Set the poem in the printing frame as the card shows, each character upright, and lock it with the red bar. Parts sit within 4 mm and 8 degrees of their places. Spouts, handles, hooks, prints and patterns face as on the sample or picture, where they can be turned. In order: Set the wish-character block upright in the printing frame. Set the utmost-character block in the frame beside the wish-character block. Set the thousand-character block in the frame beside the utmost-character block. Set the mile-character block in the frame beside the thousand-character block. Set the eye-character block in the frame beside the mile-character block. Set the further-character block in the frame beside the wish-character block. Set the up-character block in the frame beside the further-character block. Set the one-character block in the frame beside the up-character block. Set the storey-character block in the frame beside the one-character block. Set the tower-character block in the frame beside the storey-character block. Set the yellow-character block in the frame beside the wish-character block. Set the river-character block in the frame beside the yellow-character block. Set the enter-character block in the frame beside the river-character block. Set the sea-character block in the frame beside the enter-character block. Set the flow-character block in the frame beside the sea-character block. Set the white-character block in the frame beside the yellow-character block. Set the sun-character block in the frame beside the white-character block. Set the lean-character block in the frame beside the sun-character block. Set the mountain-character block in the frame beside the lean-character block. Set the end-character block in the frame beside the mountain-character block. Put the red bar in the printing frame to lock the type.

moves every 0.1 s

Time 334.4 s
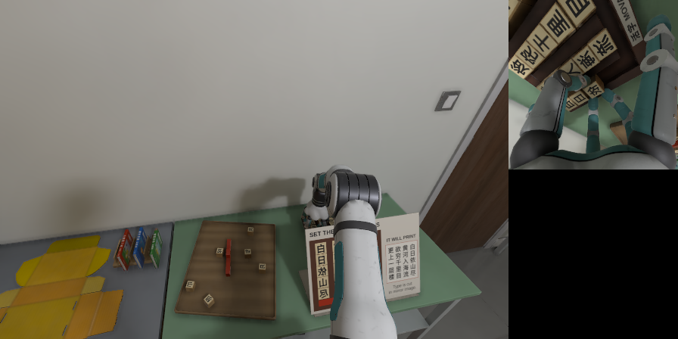C536 R566712430500600500400500492027t500479646i602467638m513518647r487518647l398467638e552591347

R500500502
R500499501
R500499501
hold
hold
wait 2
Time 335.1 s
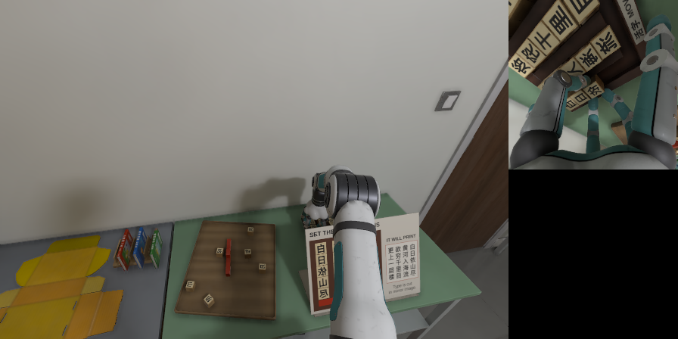C536 R565712431500600500400500492027t500479646i602467638m513518647r487518647l398467638e552592347

R500498500t500501499m500499499r500498499
Rt500499500m500499500r500499500
R500498499m500501500r500501500
Rm501501500r499501500
R500498499t500499500m501502500r499501500
